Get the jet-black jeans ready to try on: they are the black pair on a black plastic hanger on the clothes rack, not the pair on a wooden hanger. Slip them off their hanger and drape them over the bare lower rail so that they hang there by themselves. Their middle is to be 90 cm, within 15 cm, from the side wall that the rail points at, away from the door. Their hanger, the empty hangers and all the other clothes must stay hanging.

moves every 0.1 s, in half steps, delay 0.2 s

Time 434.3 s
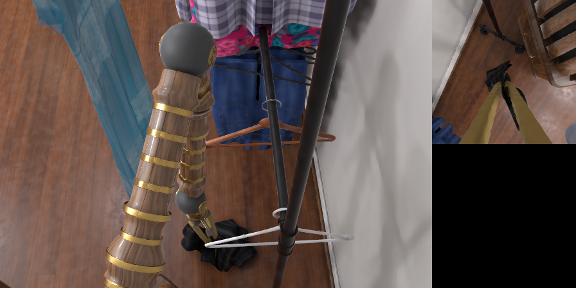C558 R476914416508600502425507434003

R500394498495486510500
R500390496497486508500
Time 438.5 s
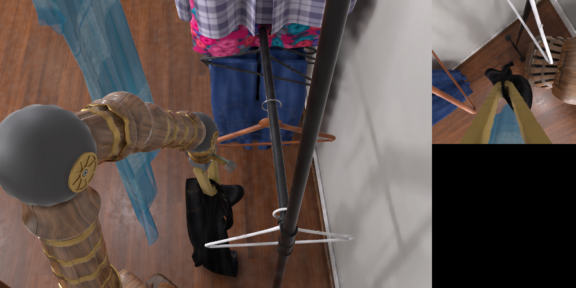C558 R484816415505600508460509409003

hold
hold
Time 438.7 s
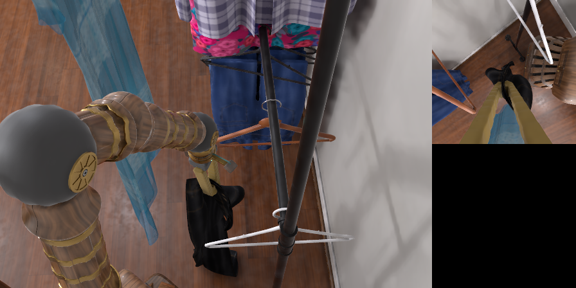C558 R484816415505600508460509409003

hold
hold
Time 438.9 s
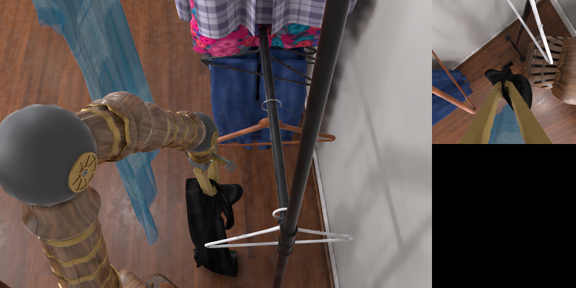C558 R484816415505600508460509409003

hold
hold
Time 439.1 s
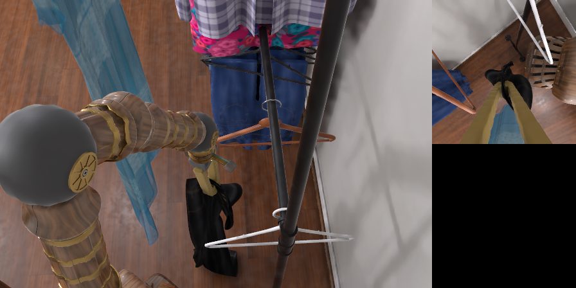C558 R484816415505600508460509409003

hold
hold
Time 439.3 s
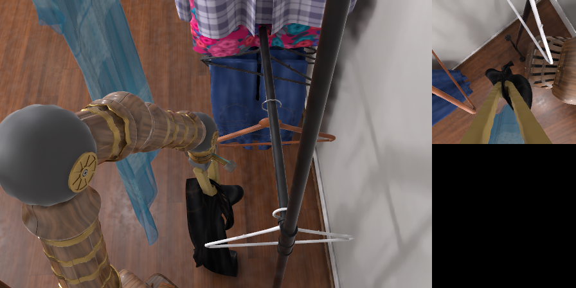C558 R484816415505600508460509409003

hold
hold
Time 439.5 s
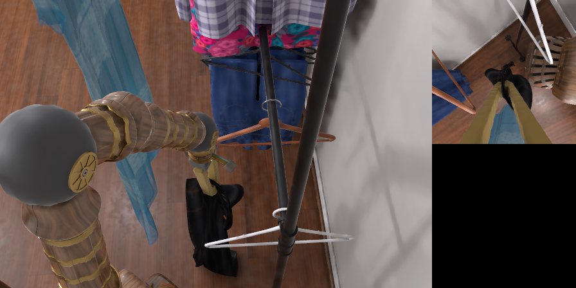C558 R484816415505600508460509409003

hold
hold
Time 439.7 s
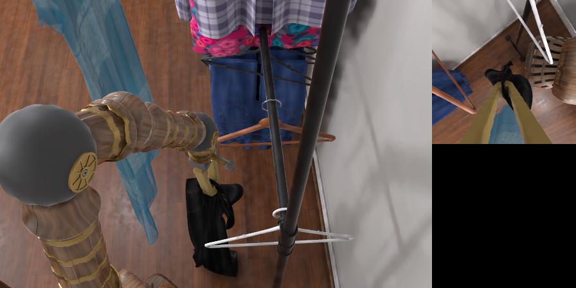C558 R484816415505600508460509409003

hold
hold
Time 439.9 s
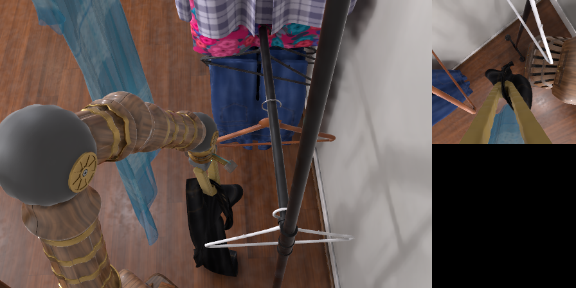C558 R484816415505600508460509409003

hold
R500472500500502502500
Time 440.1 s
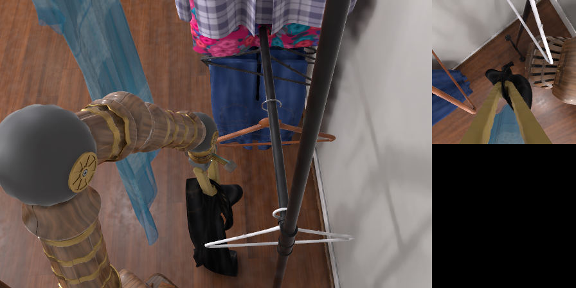C558 R484816415505600508460509409003

R498444498500506502500
R496416496500510502500
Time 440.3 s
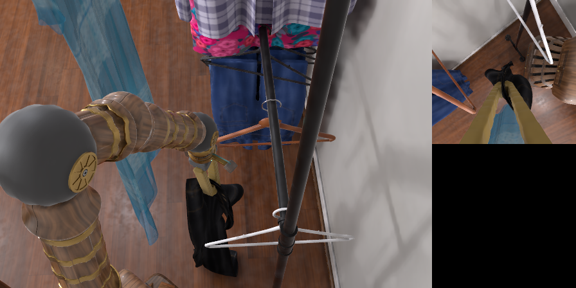C558 R484816415505600508460509409003

R496400496500514502500
R499388494498516504500
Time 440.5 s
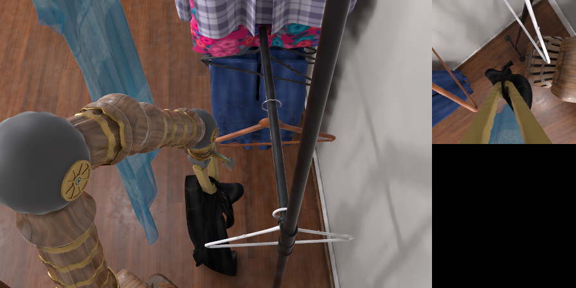C558 R483809414505600508457509410003

R503384494498516504500
R505384494498516502500
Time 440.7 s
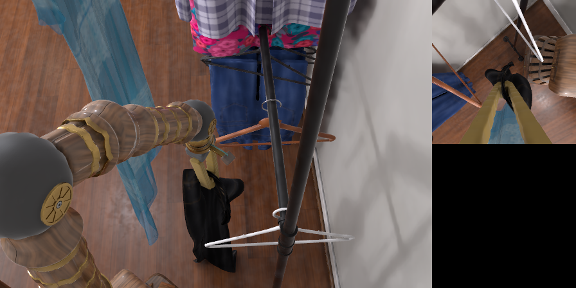C558 R483798414505600508452509413003

R508386497498516502500
R512386497498516502500
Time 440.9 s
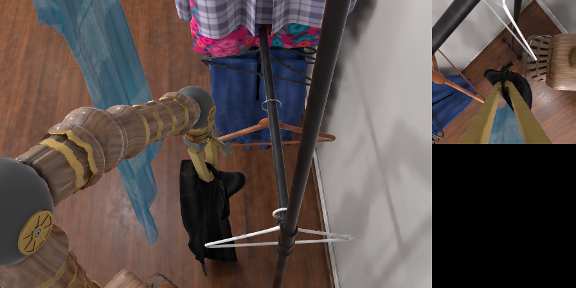C558 R484786413505600507447508416003

R518386498498516502500
R524388498498516500500
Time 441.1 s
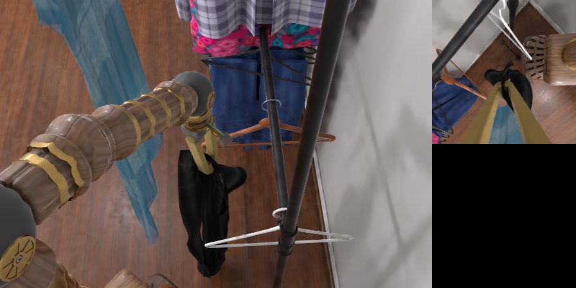C558 R485774413505600506442507419003

R532392499498516500500
R540392500500516498500
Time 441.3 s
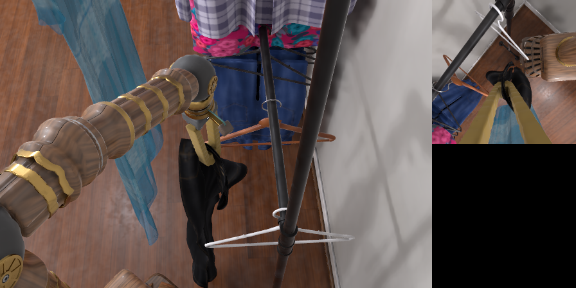C558 R487762413505600505438507422003

R546394500500516498500
R552400501498516498500
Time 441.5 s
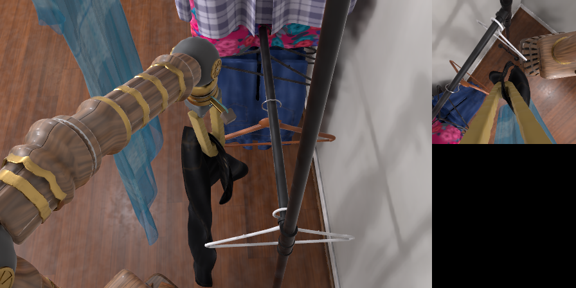C558 R490751412506600504433507426003

R560406502498516498500
R572412505498516496500
